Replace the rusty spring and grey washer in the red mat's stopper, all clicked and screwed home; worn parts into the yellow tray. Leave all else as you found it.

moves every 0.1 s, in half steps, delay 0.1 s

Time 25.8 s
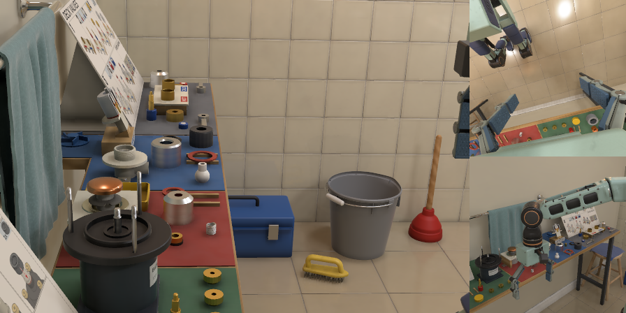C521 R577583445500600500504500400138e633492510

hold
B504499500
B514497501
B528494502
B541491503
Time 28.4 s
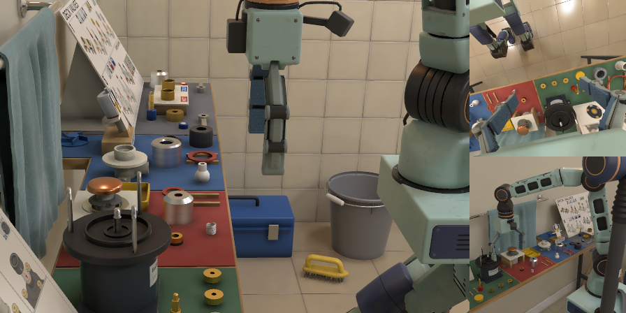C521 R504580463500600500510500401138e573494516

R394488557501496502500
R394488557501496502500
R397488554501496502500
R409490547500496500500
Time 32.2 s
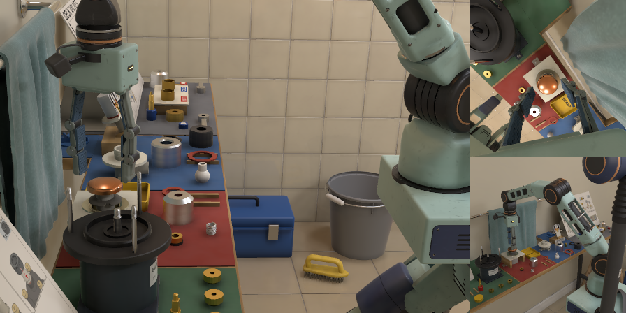C521 R455604499500600500405500531067e540512505

R501522502
R501512502
hold
hold
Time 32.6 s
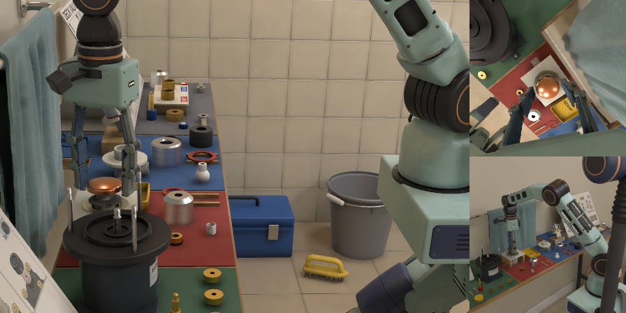C521 R455608499500600500405500531067e539512505

R500500500500500500473
hold
hold
hold
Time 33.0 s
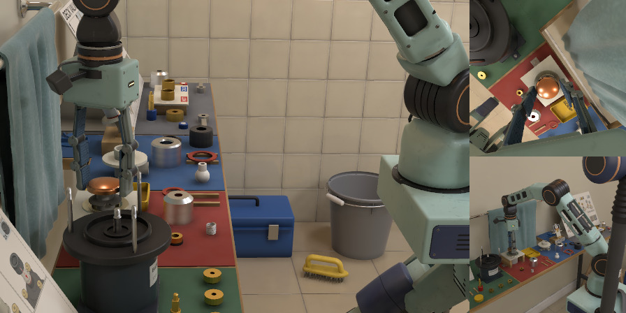C521 R455608499500600500405500531053e539512505

hold
hold
hold
hold
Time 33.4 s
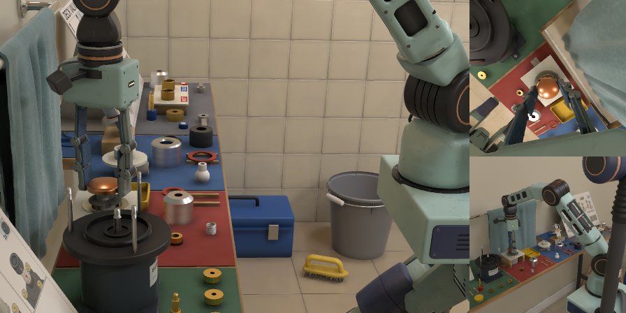C521 R455608499500600500405500531052e539512505

R499500498500456500500
R499500498500410500500
R500500500500394500500
R500500500500392500500
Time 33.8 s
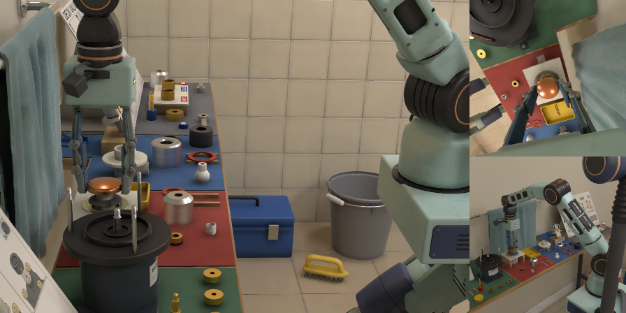C521 R455608499500600500405500469052e539512508

R500500500500394500500
R500500500500392500500
R500500500500394500500
R500500500500392500500
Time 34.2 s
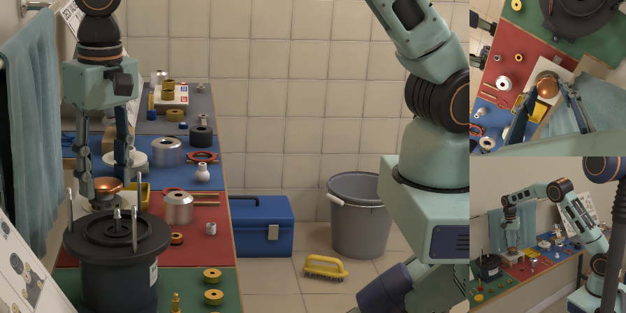C521 R455608499500600500449500414052e538511513

R500502500500394500500
R500502500500394500500
R500502500500394500500e495500515
R500502500500392500500
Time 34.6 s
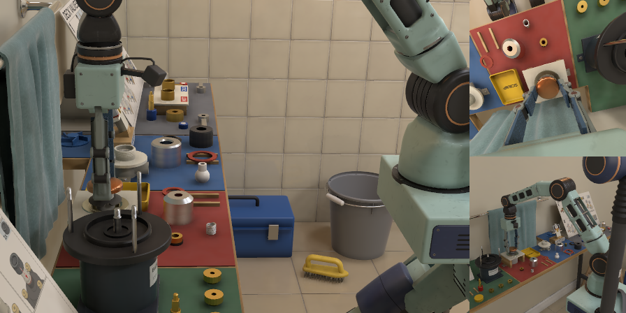C521 R455608499500600500526500403052e537511518

R500502500500394500500
R500502500500396500500
R500502500500394500500
R500502500500394500500
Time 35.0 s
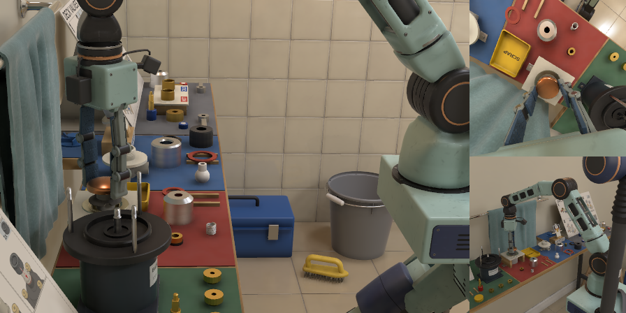C521 R455608499500600500588500452052e535511522

R500502500499392498500
R500502500500392500500
R500502500500392500500
R500502500500392500500
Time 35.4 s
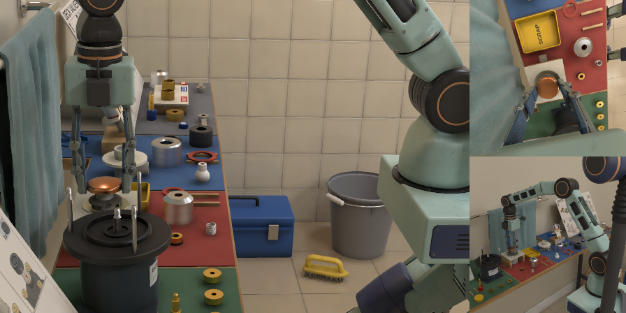C521 R455608499500600500595500531052e534512527

R500504500499394498500
R500504500500402500514
R500504500500436500500
hold
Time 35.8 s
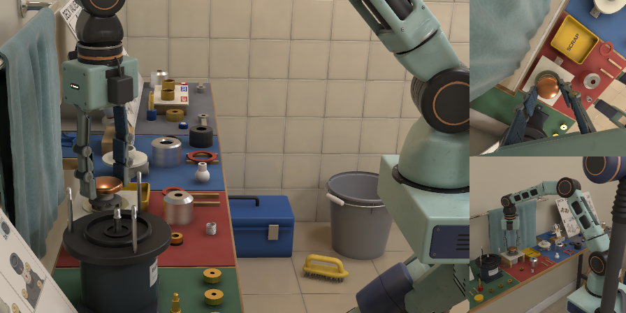C521 R455608499500600500556500583059e533513531

hold
R500498500500508500500
R500498500500544500500
R500500500500586500500
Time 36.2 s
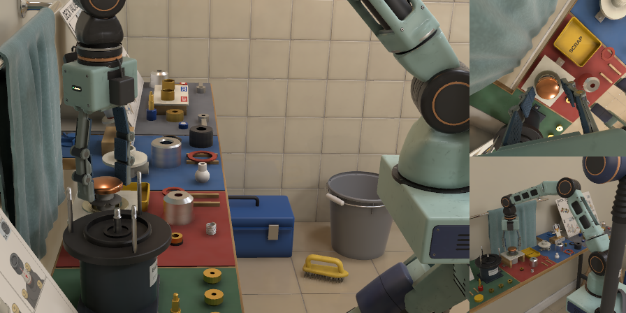C521 R455608499500600500565500576066e533513530

R500500500500606500500
R500500500500606500500
R500500500500608500500
R500500500500608500500
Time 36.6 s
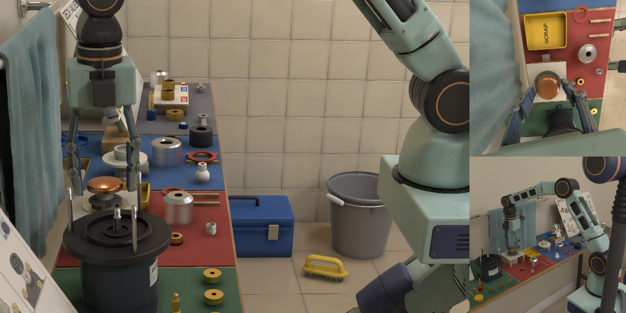C521 R455609499500600500600500495066e534512526

R500500500500608500500
R500498500500606500500
R500498500500606500500
R500500500500606500500
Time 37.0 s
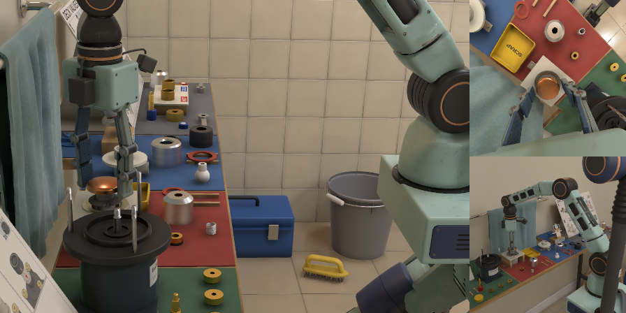C521 R455608499500600499565500424066e536511521

R500502500502606499500
R500500500502606499500
R500500500500606500500
R500500500500608500500
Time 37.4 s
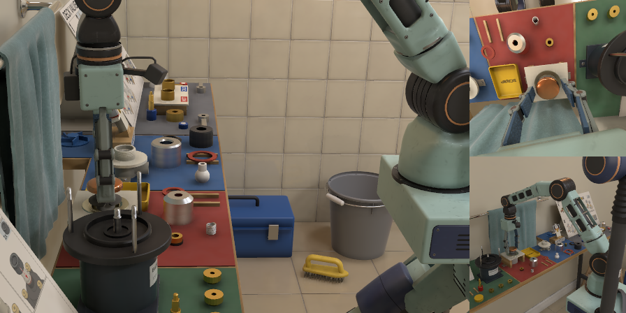C521 R455608499500600500500500400066e537511516

R500500500500606500500
R500500500500606500500
R500500500500604500500
R500500500500606500500
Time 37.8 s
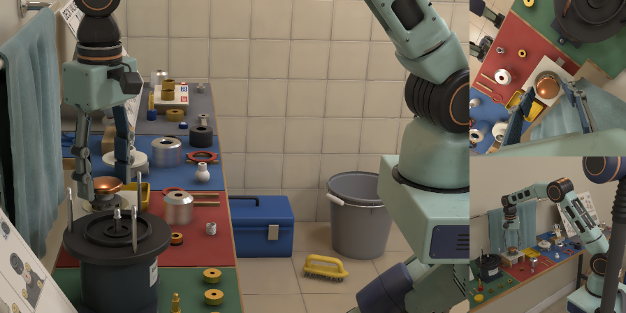C521 R455608499500600500422500438066e538511511

R500500500500606500500
R500500500500608500500
R500500500500608500500
R500500500502600499500
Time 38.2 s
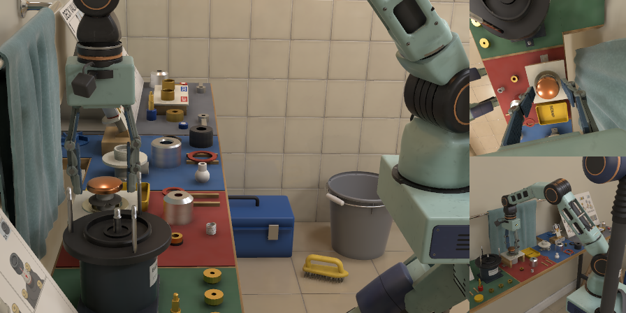C521 R455608499500600499400500504066e539512506

R498500501502562499500
hold
hold
R502500499500500500474
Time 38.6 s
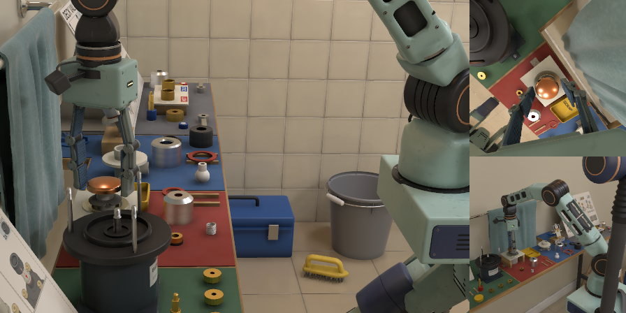C521 R455608499500600500405500531066e539513504

hold
hold
hold
hold
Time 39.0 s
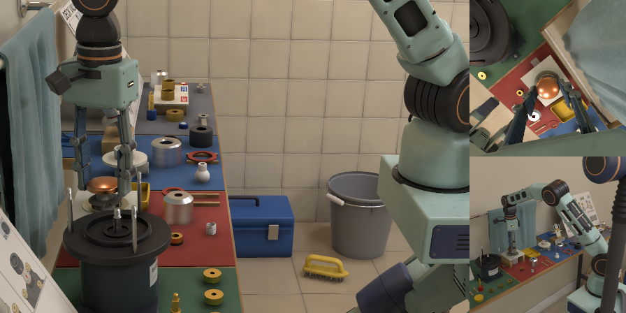C521 R455608499500600500405500531053e539513504

hold
R500500500500492500500
R500500500500454500500
R500500500500414500500
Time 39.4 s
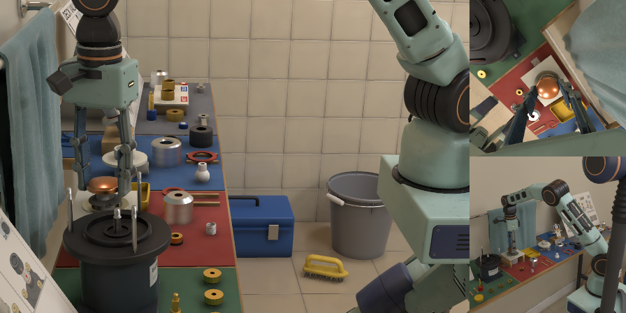C521 R455608499500600500402500518053e539512505

R500500500498396501500
R500500500498394501500
R500500500500394500500
R500500500500394500500
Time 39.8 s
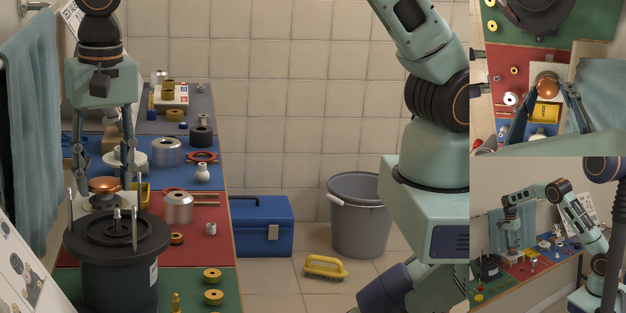C521 R455608499500600500419500442053e538511510

R500502500499394498500
R500502500499394498500
R500502500500392500500
R500502500500394500500
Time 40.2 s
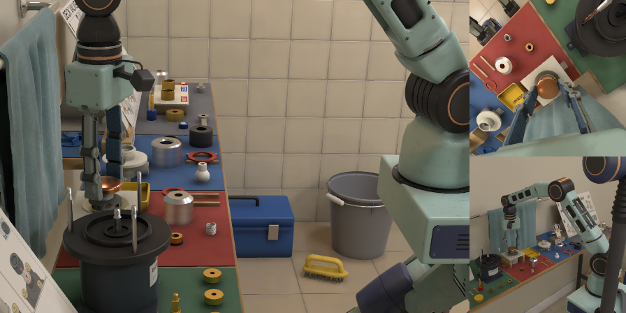C521 R455608499500600500487500401053e537511516

R500502500500394500500
R500502500499394498500
R500502500499394498500
R500502500500394500500
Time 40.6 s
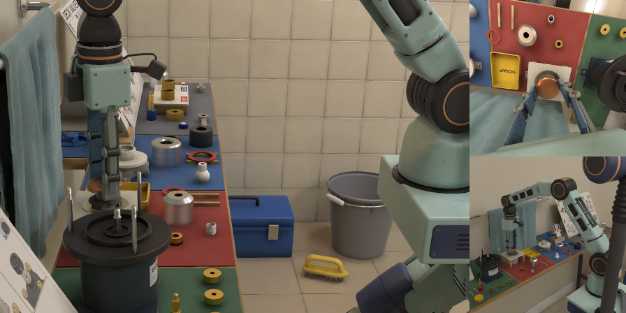C521 R455608499500600500569500428053e536511520

R500502500500392500500
R500502500500394500500e495502515
R500502500500394500500
R500502500500392500500
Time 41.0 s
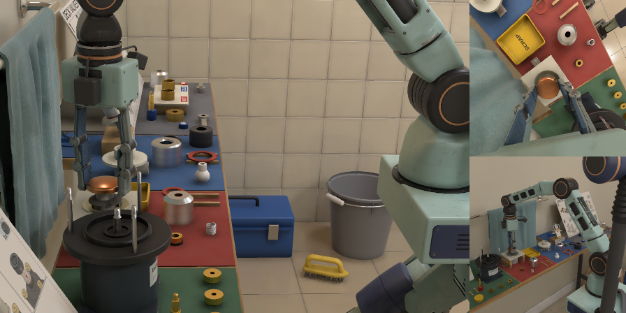C521 R455608499500600500599500490053e535511524

R500504500500392500500
R500504500500392500500
R500504500500392500500
R500504500500400500514
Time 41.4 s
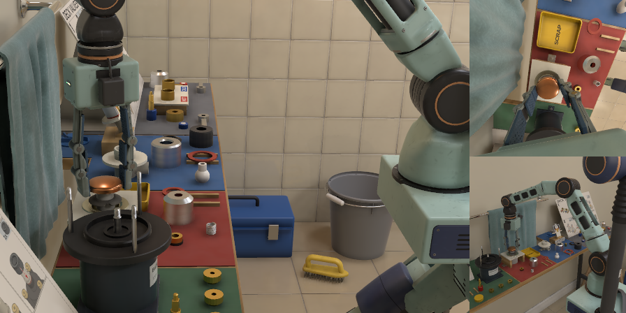C521 R455608499500600500576500565053e533512529

R500504500500438500500
R500502500500478500500
hold
hold
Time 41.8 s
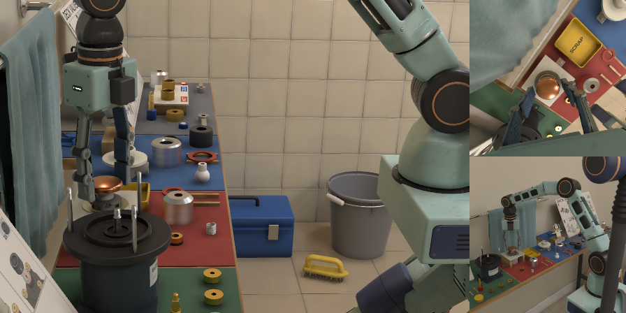C521 R455608499500600500554500584067e533513531

hold
R500498500500546500500
R500498500500590500500
R499496498500606500500
R499496498500606500500
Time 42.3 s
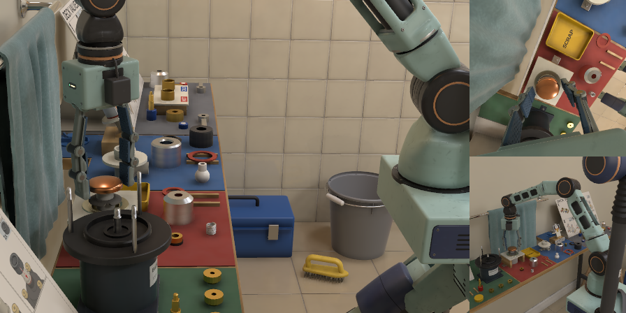C521 R455608499500600500584500554067e534512528

R500496500500608500500
R500496500500608500500
R498496501500608500500
R498498501500608500500
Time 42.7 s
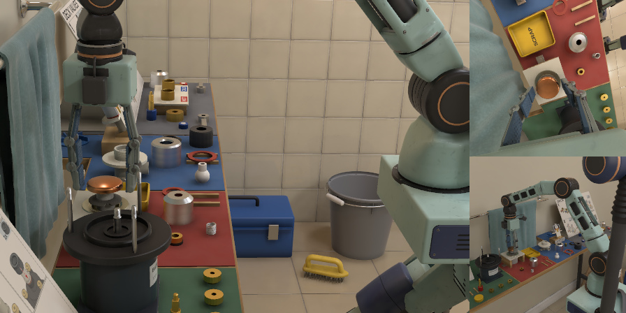C521 R455607499500600500594500466067e535511523

R500498500500608500500
R502496499500608500500
R500498500500606500500
R500500500500606500500
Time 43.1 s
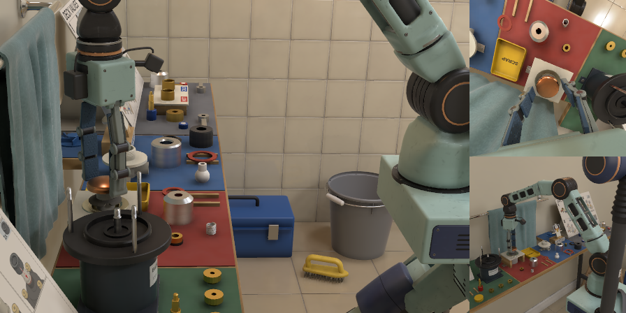C521 R455606499500600500549500413067e537510518

R500500500500606500500
R500498500500608500500
R500500500500606500500
R500500500500608500500
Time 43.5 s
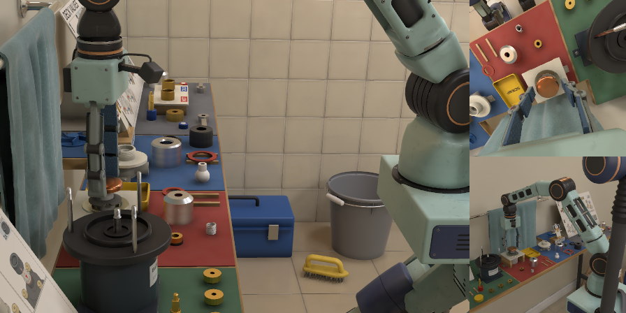C521 R455606499500600500462500408067e538511514

R500500500500608500500
R500500500500608500500
R500500500500606500500
R500500500500606500500
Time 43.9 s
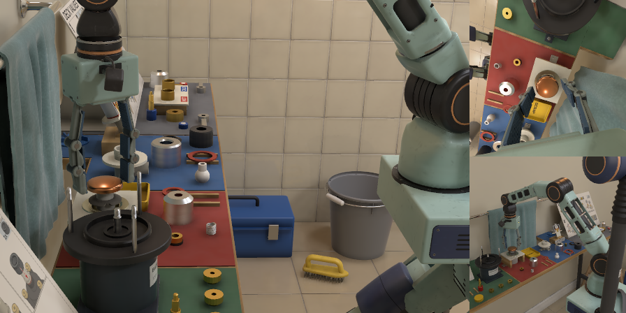C521 R455606499500600500410500455067e539511509

R500500500500606500500
R500500500500600500473
R500500500500562500500
hold
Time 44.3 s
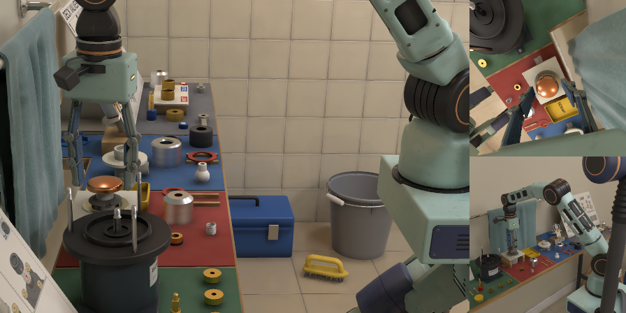C521 R455606499500600500404500527064e539512505

R500500500500502500500
hold
hold
R498500501500492500500
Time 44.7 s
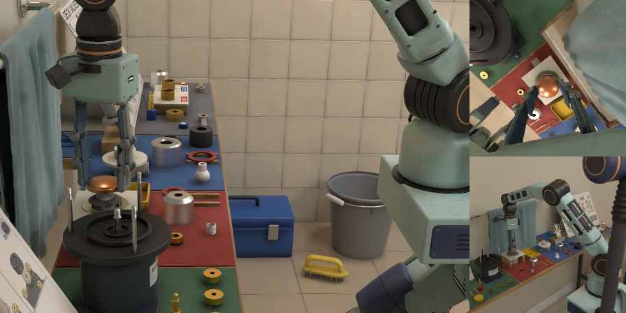C521 R455606499500600500405500531052e540512505

R498500501500456500500
R498500501500414500500
R498500501500394500500
R498498501500394500500
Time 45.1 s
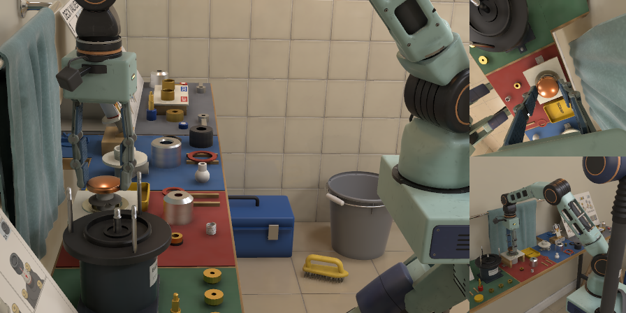C521 R455606499500600500401500488052e539512508

R498498501500394500500
R498498501500392500500
R498498501500392500500
R498498501500392500500
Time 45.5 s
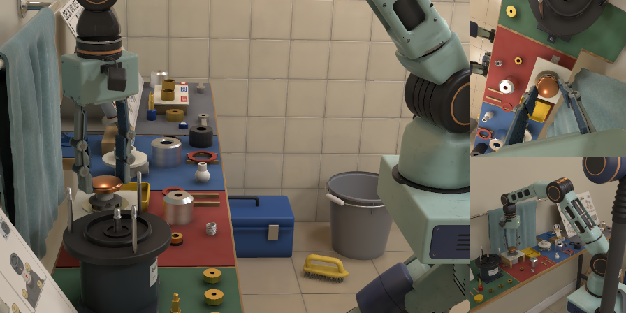C521 R455606499500600500440500420052e538511513

R498496501500392500500
R497496499500392500500
R497496499500394500500
R497496499498394501500
